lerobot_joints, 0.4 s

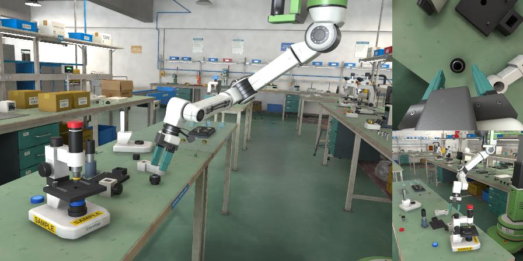R joints -2 53 -95 82 45 -62 24, 752 439 71, 13 32 -94, 92 -38 0, 62. Torso joints 571. Base. Camera 3 1288 422, 56 -81 -19, -82 -58 5
{"j1.pos": -1.8, "j2.pos": 52.9, "j3.pos": -95.5, "j4.pos": 82.4, "j5.pos": 45.2, "j6.pos": -62.5, "j7.pos": 24.1, "grip.pos": 66, "t1.pos": 571.3, "forward.pos": 0.0, "left.pos": 0.0, "turn_left.pos": 0.0}

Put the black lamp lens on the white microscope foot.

{"j1.pos": -6.5, "j2.pos": 51.6, "j3.pos": -94.5, "j4.pos": 74.0, "j5.pos": 45.8, "j6.pos": -57.9, "j7.pos": 21.9, "grip.pos": 38, "t1.pos": 571.4, "forward.pos": 0.0, "left.pos": 0.0, "turn_left.pos": 0.0}
